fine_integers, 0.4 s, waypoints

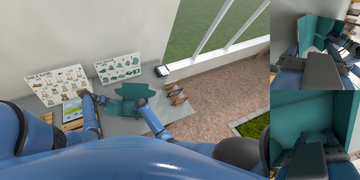R 394 -15 16, 10 0 -99, 0 -100 0, 69. L 414 219 75, 1 -74 -67, 0 -67 74, 94. Base. Camera 95 4 887, 50 3 -86, 7 -100 0
39393,-1452,1610,-31363,19,-1628,6942,41437,21925,7476,23114,41,62,9400,0,0,0

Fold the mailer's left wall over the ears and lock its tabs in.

39385,-1406,881,-31301,5,-1642,6960,42992,19142,8648,23492,59,15,9400,3,-4,1
